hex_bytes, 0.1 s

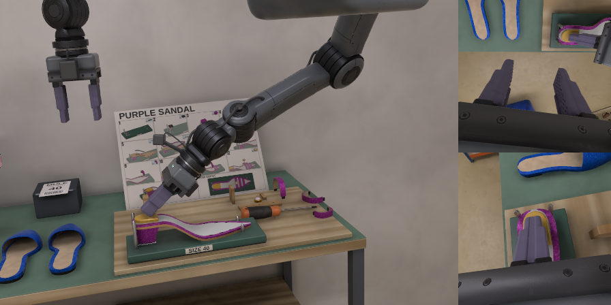R -205 392 1047, -72 67 -16, -21 0 98, 0. L -318 168 1023, 0 100 1, 100 0 4, 56. Base. Camera 504, -2 25 97, 100 7 0

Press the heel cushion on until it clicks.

800800800800800800FEA80080080080080080067B800800800
